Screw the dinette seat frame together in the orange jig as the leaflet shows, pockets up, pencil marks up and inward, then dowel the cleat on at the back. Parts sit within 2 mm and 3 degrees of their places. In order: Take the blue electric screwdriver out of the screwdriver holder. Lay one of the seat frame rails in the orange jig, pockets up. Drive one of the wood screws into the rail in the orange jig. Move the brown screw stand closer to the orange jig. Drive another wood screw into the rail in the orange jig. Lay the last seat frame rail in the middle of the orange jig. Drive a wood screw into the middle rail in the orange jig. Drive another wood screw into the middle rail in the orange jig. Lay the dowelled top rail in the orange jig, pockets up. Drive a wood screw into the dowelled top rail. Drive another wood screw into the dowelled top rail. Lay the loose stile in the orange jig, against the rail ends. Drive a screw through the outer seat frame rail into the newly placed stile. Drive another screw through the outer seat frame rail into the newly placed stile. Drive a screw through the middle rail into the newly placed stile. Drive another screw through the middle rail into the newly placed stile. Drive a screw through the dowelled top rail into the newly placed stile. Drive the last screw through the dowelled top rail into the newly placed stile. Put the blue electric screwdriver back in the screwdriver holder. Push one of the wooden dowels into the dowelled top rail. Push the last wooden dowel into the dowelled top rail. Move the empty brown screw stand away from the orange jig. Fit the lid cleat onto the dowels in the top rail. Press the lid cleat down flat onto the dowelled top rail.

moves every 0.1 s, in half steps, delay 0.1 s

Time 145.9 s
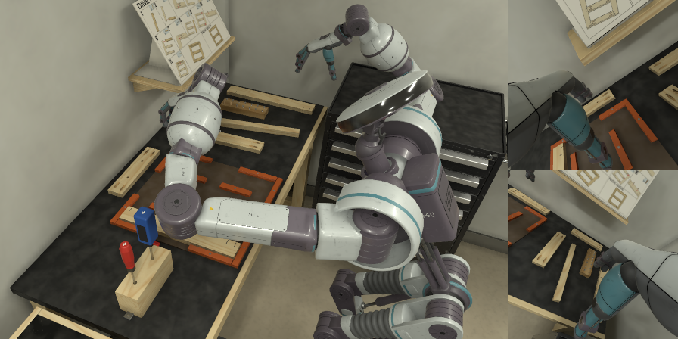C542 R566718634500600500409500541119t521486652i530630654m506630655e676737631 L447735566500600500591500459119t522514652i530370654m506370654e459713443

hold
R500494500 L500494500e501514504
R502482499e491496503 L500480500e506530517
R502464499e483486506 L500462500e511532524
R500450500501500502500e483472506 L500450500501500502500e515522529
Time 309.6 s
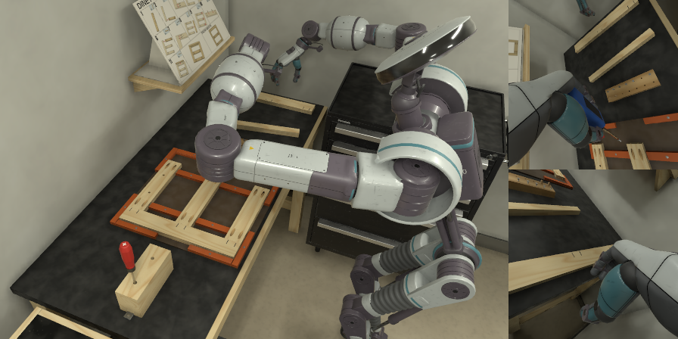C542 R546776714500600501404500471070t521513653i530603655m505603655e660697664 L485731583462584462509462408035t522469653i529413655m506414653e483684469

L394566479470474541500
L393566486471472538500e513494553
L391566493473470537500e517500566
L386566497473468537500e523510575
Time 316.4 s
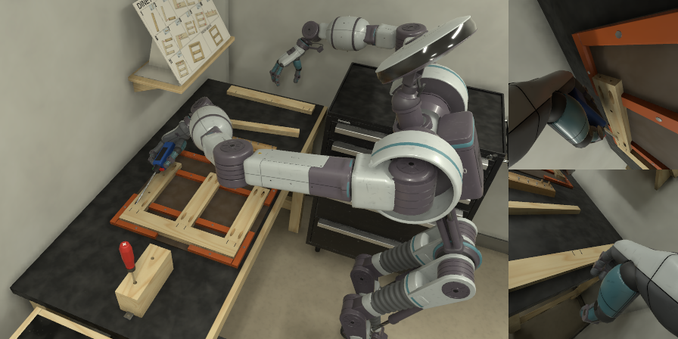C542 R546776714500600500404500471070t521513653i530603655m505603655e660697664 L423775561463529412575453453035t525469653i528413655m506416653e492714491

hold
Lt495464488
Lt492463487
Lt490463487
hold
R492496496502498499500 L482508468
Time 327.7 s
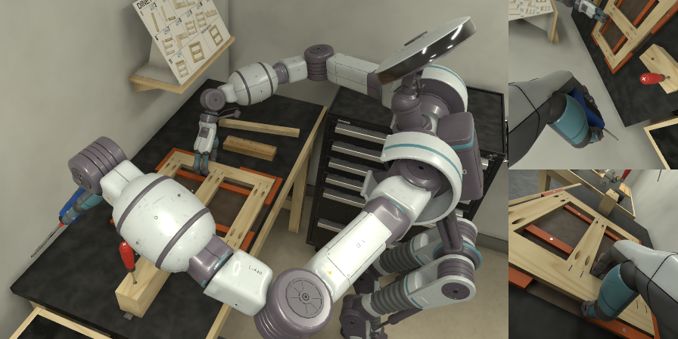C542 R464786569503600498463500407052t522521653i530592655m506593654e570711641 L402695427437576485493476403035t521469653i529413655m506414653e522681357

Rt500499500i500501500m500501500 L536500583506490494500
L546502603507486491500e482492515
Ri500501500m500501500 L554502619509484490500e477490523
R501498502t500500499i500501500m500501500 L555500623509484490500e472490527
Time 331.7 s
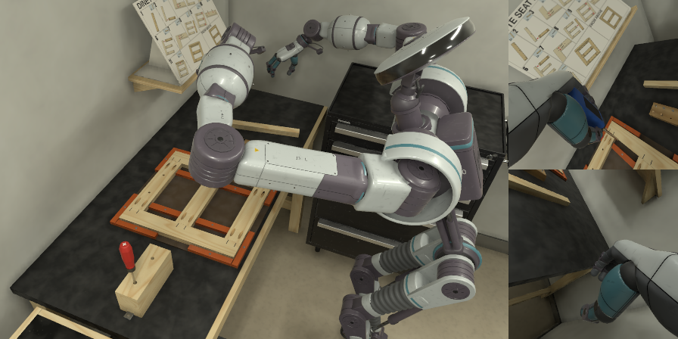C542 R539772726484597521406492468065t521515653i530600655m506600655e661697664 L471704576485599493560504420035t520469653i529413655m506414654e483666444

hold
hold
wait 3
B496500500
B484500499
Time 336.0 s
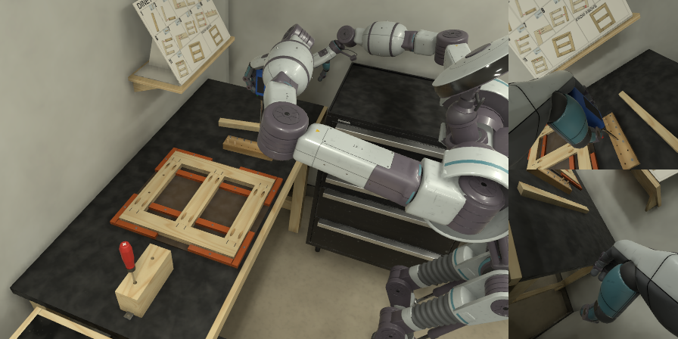C542 R576772714485597521405492469065t521515653i530600655m506600655e696697650 L514720603499600503593502463035t520469653i529414655m506414654e523674476

L493552505501500502500
L494548502
L498542501
L501528502
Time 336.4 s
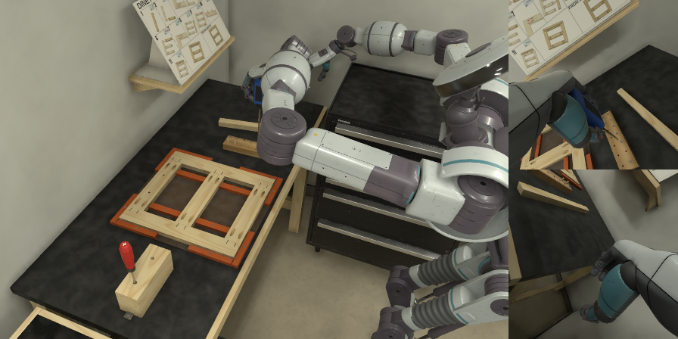C542 R575773714485597521405492469065t521515653i530600655m506600655e696696650 L513730604498600503593503463035t520469653i529414655m506414654e522678476

L504520501
L503510501
L500504500
L497502499
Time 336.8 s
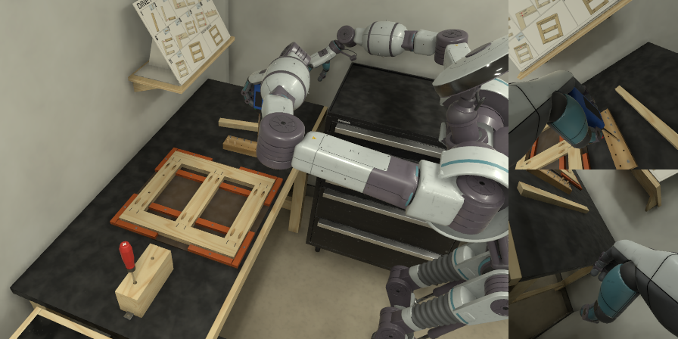C542 R575772714485597521405492469065t521515653i530600655m506600655e696696650 L513734605498600503593503463035t520469653i529414655m506414654e522681477

L495500498
L492502496
L492502496
L497504497
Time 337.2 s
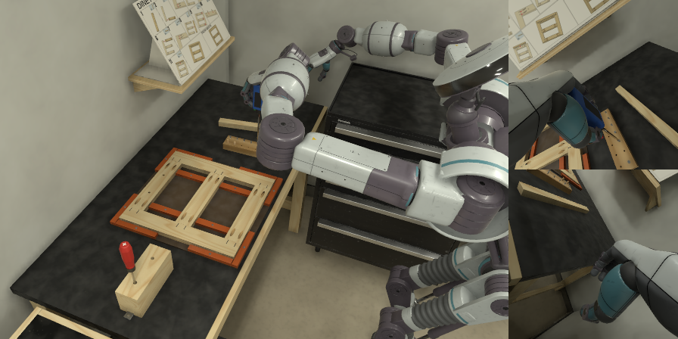C542 R575772714485597521405492469065t521515653i530600655m506600655e696696650 L512735604499600503593503463035t519469653i529414655m506414654e522681476

L503506497
L506508500
L505508502
hold
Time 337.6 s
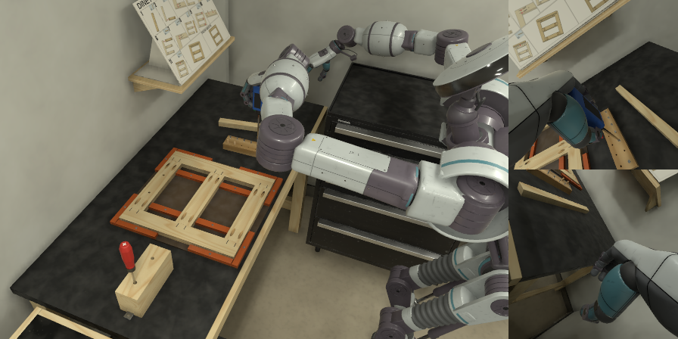C542 R576772714485597521405492469065t521515653i530600655m506600655e696696650 L513735604498600504593503463035t519469653i529414655m506414654e522681476

L501506504
L501500502e501494504
L501492502e501490504
L500482500e501484497
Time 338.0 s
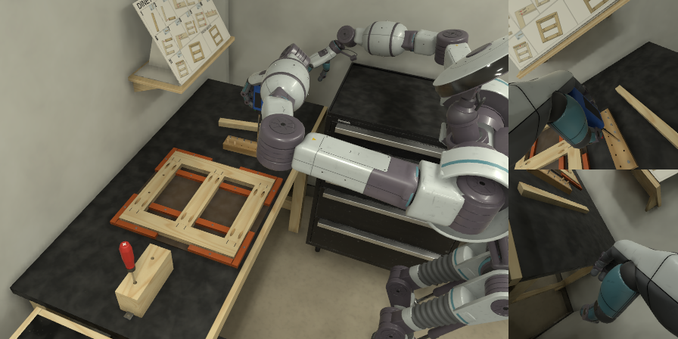C542 R575773714485597521405492469065t521515653i530600655m506600655e696697650 L513735604498600503593503463035t519469653i529414655m506414654e522680477

L500470500
L502460499
L502462499
L500452500
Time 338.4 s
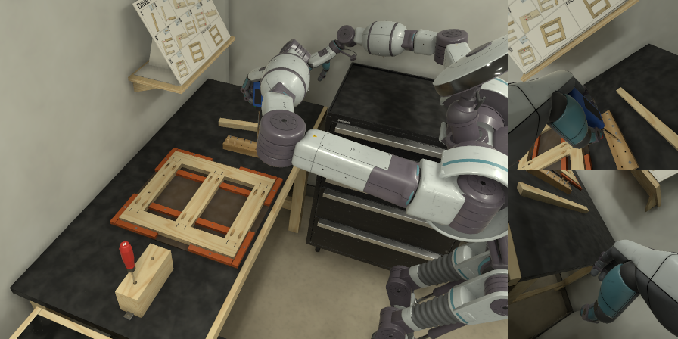C542 R575772714485597521405492469065t521515653i530600655m506600655e696696650 L513730604498600504593503463035t519469653i529414655m506414654e522677476

L500448500
L502462499
hold
L500498500
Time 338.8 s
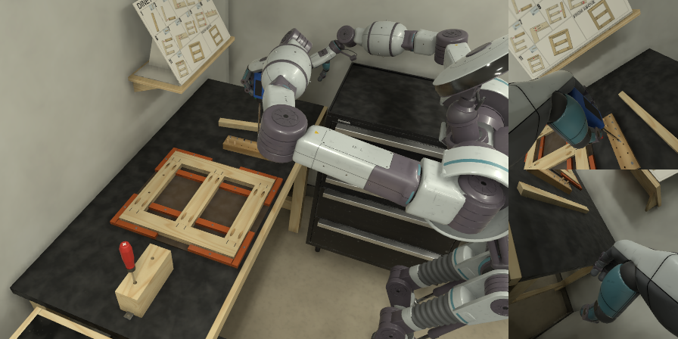C542 R575772714485597521405492469065t521515653i530600655m506600655e696696650 L513721604498600504593503463035t519469653i529414655m506414654e523674477

hold
hold
hold
hold
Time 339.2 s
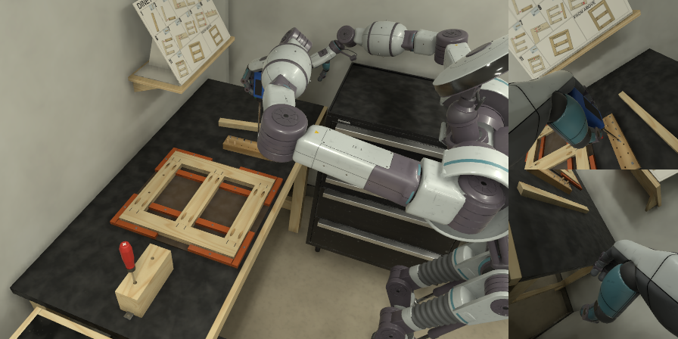C542 R575772714485597521405492469065t521515653i530600655m506600655e696696650 L513721604498600503593503463035t519469653i529414655m506414654e523674477

L499498498
hold
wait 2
L500482494500498500500e500486494
L498466484504494499500e497480486
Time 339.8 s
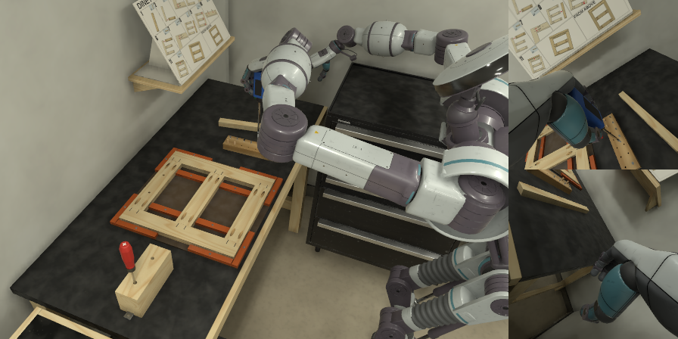C542 R575772714485597521405492469065t521515653i530600655m506600655e696696650 L513722604498600503593503463035t519469653i529414655m506414654e523673476

L493468462508488497500e488486462
L488484436513478495500e478504440
L481504407521468493500e469520409
L479522384524462491500e466536389
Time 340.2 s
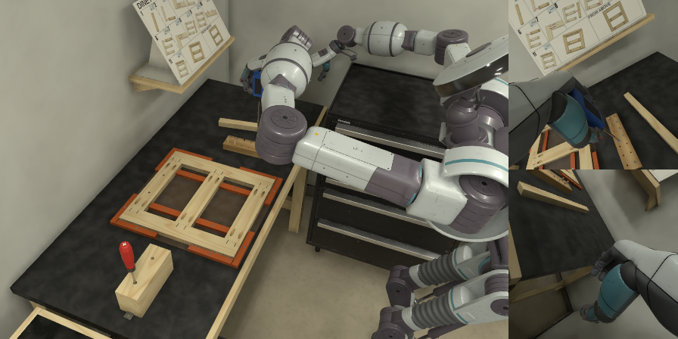C542 R576773714485597521405492469065t521515653i530600655m506600655e696697650 L511717592500599513597503478035t519469653i529414655m506414654e519674464

L481530371528458490500e470544375
L485536365528458488500e476550364
L490536366530458489500e486550361
L494538366530460489500e495556362
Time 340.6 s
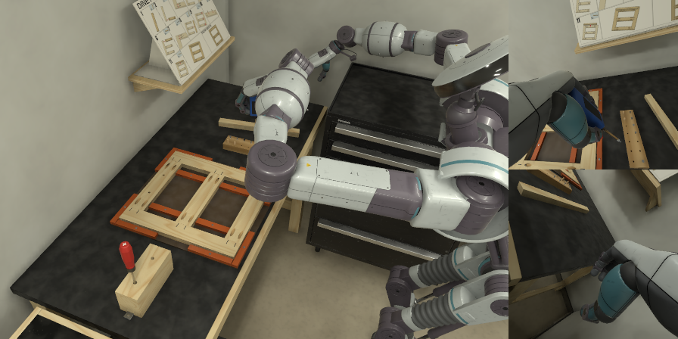C542 R575772714485597521405492469065t521515653i530600655m506600655e696696650 L508723569500595532600499504035t519469653i529414655m506414654e514683436

L498546365530464489500e505562354
L500544364530468489500e517562347
L502542365533474492500e533558337
L505548366536480493500e549558329
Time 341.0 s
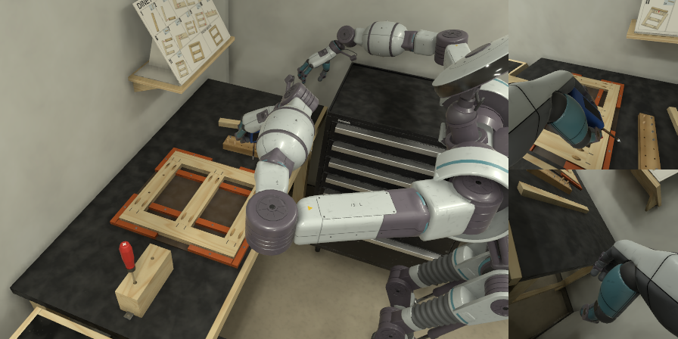C542 R575772714485597521405492469065t521515653i530600655m506600655e696696650 L507731543495585553596489527035t518469653i529414655m506413654e518696404

L503548373536488493500e566552325
L499544379534496494500e585542323
L491540388533504492500e601524327
L484544397533512490500e613512336
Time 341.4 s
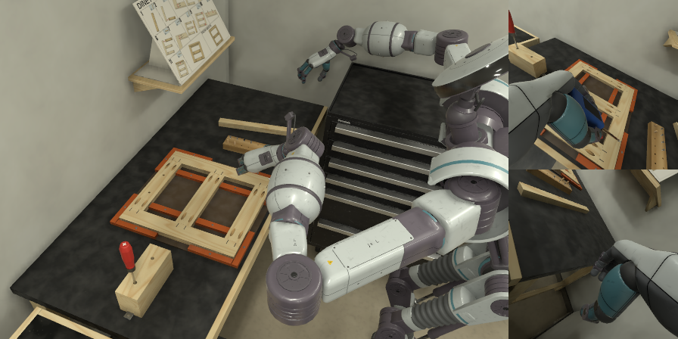C542 R575772714485597521405492469065t521515653i530600655m506600655e696697650 L507740518493569572593478530035t518469653i529414655m506413654e535705368

L477544402533516490500e618496351
L470548405533522490500e616484373
L464548407535526490500e604474399
L467538427526522490500e571478436
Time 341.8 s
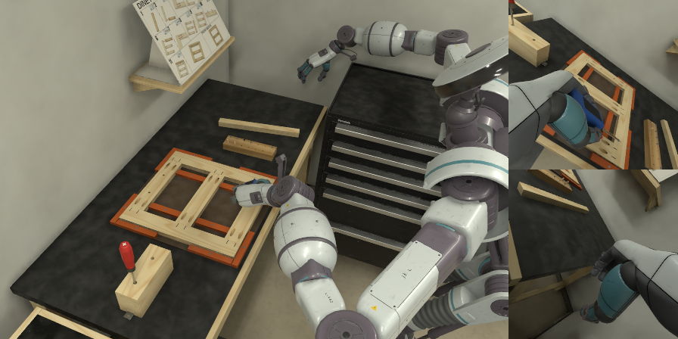C542 R576772714484597521405492469065t521515653i530600655m506600655e696696650 L503751496511547587593465507035t518469653i529414655m506413654e558703342

L475524454519514493500e538490469
L480516475514510497500e515490488
L484518480509510497500
L486516479509510497500
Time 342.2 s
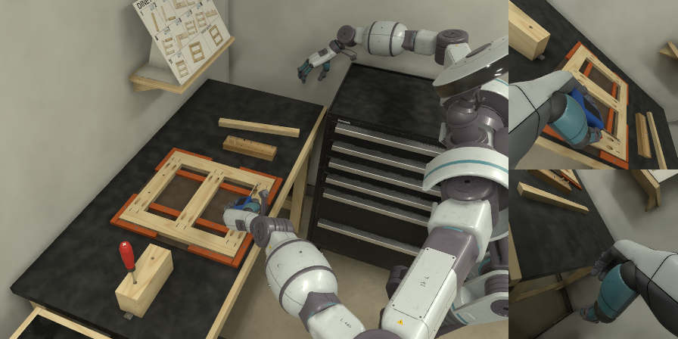C542 R575772714485597521405492469065t521515653i530600655m506600655e696697650 L499755489519537591592462496035t518469653i529414655m506413654e563701338

L486514478509510497500
L486520478509510497500
L486526484508510497500
L489532487508508497500
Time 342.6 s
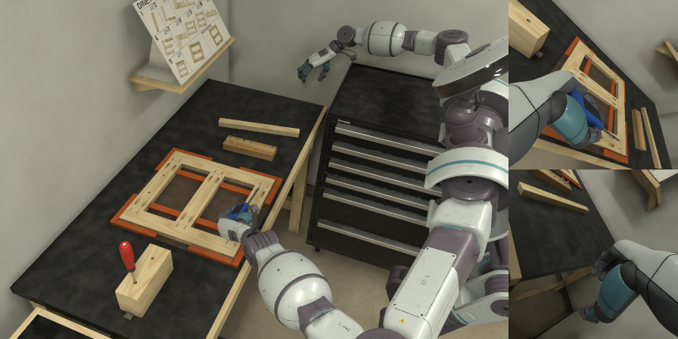C542 R575772714485597521405492469065t521515653i530600655m506600655e696697650 L497758485527530591591460486035t518469653i529414655m506413654e563700337

L490534489508508497500
L494536494506506498500
L498538501504504501500
L502532506
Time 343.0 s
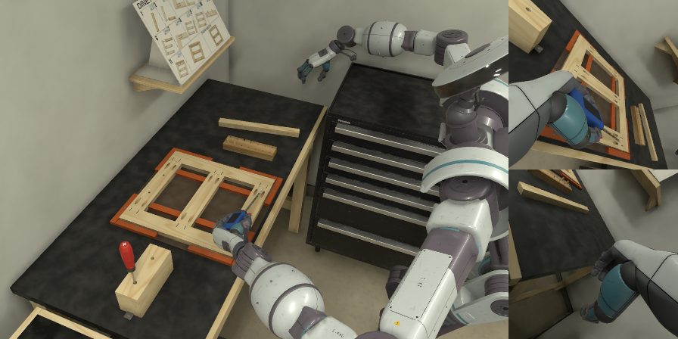C542 R575772714485597521405492469065t521515653i530600655m506600655e696697650 L495765483532525591589459480035t518469653i529414655m506413654e563707339

hold
hold
hold
hold
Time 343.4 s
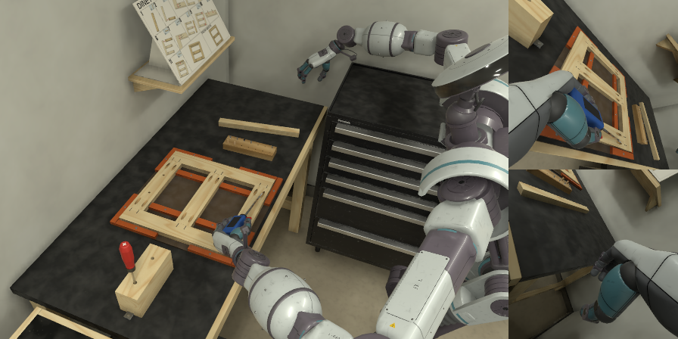C542 R575772714485597521405492469065t521515653i530600655m506600655e696697650 L495769484532525591589460479035t518469653i529414655m506413654e562708339

L504510505
L507518514
L510520522499500498500
L511512526
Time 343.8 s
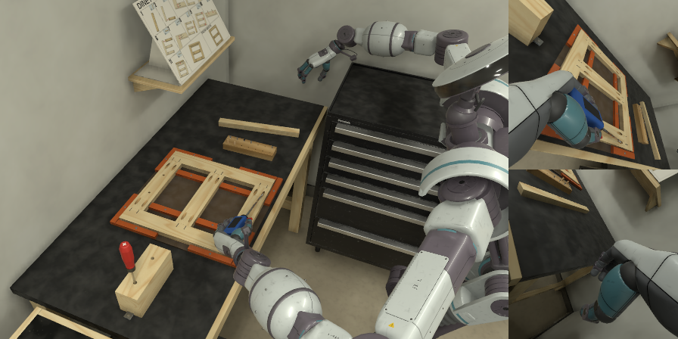C542 R575772714485597521405492469065t521515653i530600655m506600655e696697650 L496771486532525591589460479035t518469653i529414655m506413654e561709341

L515510531500500500500
L515508537
L515508535
L510506528t510464489
